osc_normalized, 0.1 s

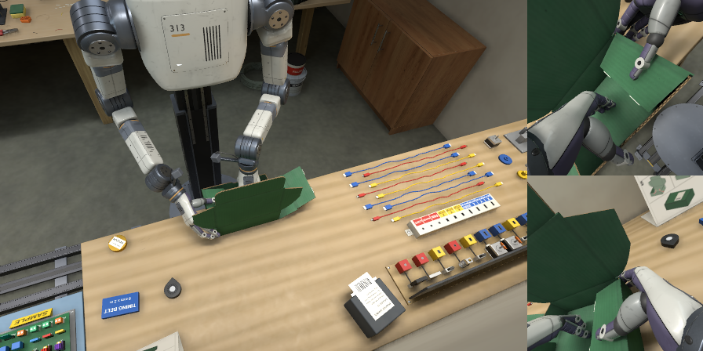R 378 -48 63, 21 87 -45, 93 -32 -17, 96, tips 16 -8 123, 21 108 123, 4 106 125, -14 106 122, -29 105 102. L 300 71 38, -37 9 -93, -90 22 38, 95, tips 15 8 123, 21 -100 126, 4 -102 125, -13 -102 122, -28 -100 104. Base. Camera 874 -139 1002, -52 26 -81, 35 93 7

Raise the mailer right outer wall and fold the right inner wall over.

[0.000, 0.000, 0.000, 0.000, 0.000, 0.000, -1.00, -0.011, 0.002, -0.007, 0.000, 0.000, 0.000, 0.000, 0.000, 0.000, 0.000, 0.000, 0.000, 0.000, 0.000, 0.000, 0.000, 0.000, 0.000, 0.000, 0.000, 0.000, -0.99, 0.000, 0.000, 0.000, 0.000, 0.000, 0.000, -0.001, -0.003, -0.007, 0.000, 0.000, 0.000, 0.000, 0.000, 0.000, 0.000, 0.000, 0.000]
